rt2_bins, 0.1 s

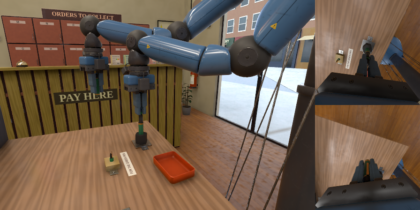R 683 -150 186, 0 0 -100, -71 -71 0, 18. L 516 -51 127, 0 0 -100, -91 -41 0, 10. Base. Camera 501 550 309, -7 -96 -26, -100 8 -1

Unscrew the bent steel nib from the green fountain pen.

0 128 128 128 128 128 128 255 128 128 128 128 128 150 179 128 128 128
